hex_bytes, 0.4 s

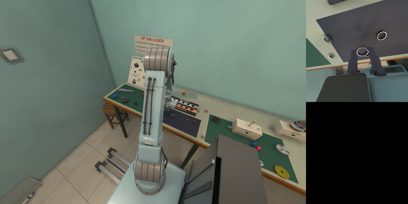R 99 586 561, 0 100 -1, 87 0 -49, 25. Base. Camera 648, 0 68 73, 100 0 0

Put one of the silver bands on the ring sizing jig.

B63B107E6800800800FFF800800800
